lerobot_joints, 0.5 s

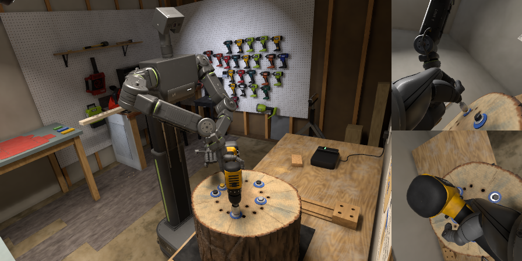R joints 92 42 -120 82 -111 35 19, 680 -234 1095, 82 43 -37, -18 -41 -89, 7, tips 27 26 94, 20 56 86, 4 36 75, -8 29 69, -25 43 67. L joints 40 0 -83 68 -83 -26 125, 512 -232 1039, 55 -61 -57, -38 43 -82, 0, tips 29 -55 86, 17 -35 54, 5 -34 54, -8 -32 49, -19 -31 46. Torso joints 922. Base. Camera 1113 -817 1566, -69 61 -38, 70 71 -12
{"right_j1.pos": 92.4, "right_j2.pos": 41.6, "right_j3.pos": -119.6, "right_j4.pos": 81.7, "right_j5.pos": -111.4, "right_j6.pos": 34.8, "right_j7.pos": 18.9, "right_grip.pos": 9, "right_thumb_x.pos": 27.3, "right_thumb_y.pos": 26.3, "right_thumb_z.pos": 94.2, "right_index_x.pos": 20.1, "right_index_y.pos": 55.6, "right_index_z.pos": 85.7, "right_middle_x.pos": 4.4, "right_middle_y.pos": 36.1, "right_middle_z.pos": 74.7, "right_ring_x.pos": -8.0, "right_ring_y.pos": 28.9, "right_ring_z.pos": 69.2, "right_little_x.pos": -25.4, "right_little_y.pos": 42.7, "right_little_z.pos": 67.0, "left_j1.pos": 40.0, "left_j2.pos": 0.5, "left_j3.pos": -83.1, "left_j4.pos": 67.9, "left_j5.pos": -83.0, "left_j6.pos": -26.2, "left_j7.pos": 125.5, "left_grip.pos": 0, "left_thumb_x.pos": 29.0, "left_thumb_y.pos": -54.7, "left_thumb_z.pos": 85.9, "left_index_x.pos": 17.3, "left_index_y.pos": -35.0, "left_index_z.pos": 53.6, "left_middle_x.pos": 4.9, "left_middle_y.pos": -33.6, "left_middle_z.pos": 54.0, "left_ring_x.pos": -8.3, "left_ring_y.pos": -31.9, "left_ring_z.pos": 49.3, "left_little_x.pos": -18.7, "left_little_y.pos": -31.2, "left_little_z.pos": 46.0, "t1.pos": 922.5, "forward.pos": 0.0, "left.pos": 0.0, "turn_left.pos": 0.0}

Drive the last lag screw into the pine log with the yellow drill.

{"right_j1.pos": 92.9, "right_j2.pos": 41.7, "right_j3.pos": -119.6, "right_j4.pos": 81.6, "right_j5.pos": -108.4, "right_j6.pos": 36.2, "right_j7.pos": 16.3, "right_grip.pos": 0, "right_thumb_x.pos": 25.3, "right_thumb_y.pos": 69.6, "right_thumb_z.pos": 72.7, "right_index_x.pos": 15.2, "right_index_y.pos": 38.3, "right_index_z.pos": 42.5, "right_middle_x.pos": 4.2, "right_middle_y.pos": 37.1, "right_middle_z.pos": 41.5, "right_ring_x.pos": -9.0, "right_ring_y.pos": 35.7, "right_ring_z.pos": 37.2, "right_little_x.pos": -18.2, "right_little_y.pos": 33.4, "right_little_z.pos": 38.2, "left_j1.pos": 40.2, "left_j2.pos": 0.7, "left_j3.pos": -83.2, "left_j4.pos": 67.5, "left_j5.pos": -84.0, "left_j6.pos": -26.3, "left_j7.pos": 127.3, "left_grip.pos": 0, "left_thumb_x.pos": 28.6, "left_thumb_y.pos": -55.2, "left_thumb_z.pos": 85.6, "left_index_x.pos": 17.4, "left_index_y.pos": -34.9, "left_index_z.pos": 53.6, "left_middle_x.pos": 4.9, "left_middle_y.pos": -33.7, "left_middle_z.pos": 53.9, "left_ring_x.pos": -8.3, "left_ring_y.pos": -31.8, "left_ring_z.pos": 49.7, "left_little_x.pos": -18.8, "left_little_y.pos": -31.3, "left_little_z.pos": 46.0, "t1.pos": 923.1, "forward.pos": 0.0, "left.pos": 0.1, "turn_left.pos": 0.0}
